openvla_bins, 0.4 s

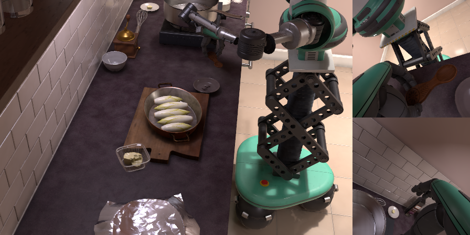R 162 -766 2193, -36 66 66, -88 -48 0, 96, tips 15 -12 123, 21 106 124, 4 106 125, -13 107 122, -28 104 102. L 151 -269 2076, 0 77 64, -97 16 -19, 32, tips 15 -22 124, 24 -68 125, 6 -69 125, -10 -42 56, -22 -41 52. Camera 1176, 3 -79 -62

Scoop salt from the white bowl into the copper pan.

128 128 128 128 128 128 255 128 128 128 128 128 128 128 128 128 128 128 128 128 128 128 105 119 112 132 86 89 46 128 128 128 128 128 128 128 128 128 128 127 127 127 127 127
